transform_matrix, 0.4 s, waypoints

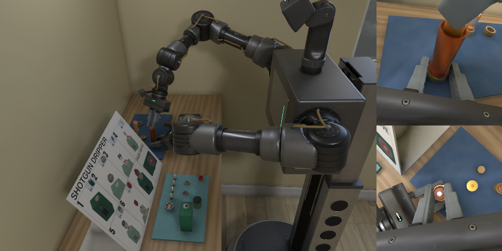R 603 -172 122, 28 38 -88, 81 -58 0, 17. L 599 -171 28, 84 -28 -47, -32 -95 -1, 33. Base. Camera 363 850 854, 7 -81 -58, -100 -5 -4
right matrix: 0.513 0.813 0.275 0.603 0.719 -0.582 0.379 -0.172 0.469 0.003 -0.883 0.122; gripper: 0.017
left matrix: 0.442 -0.316 0.839 0.599 -0.153 -0.949 -0.277 -0.171 0.884 -0.006 -0.468 0.028; gripper: 0.033
base: 0.000 0.000 0.000

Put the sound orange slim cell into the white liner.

right matrix: 0.514 0.813 0.275 0.602 0.719 -0.583 0.379 -0.172 0.468 0.003 -0.884 0.113; gripper: 0.028
left matrix: 0.443 -0.316 0.839 0.600 -0.152 -0.949 -0.277 -0.171 0.884 -0.005 -0.468 0.028; gripper: 0.029
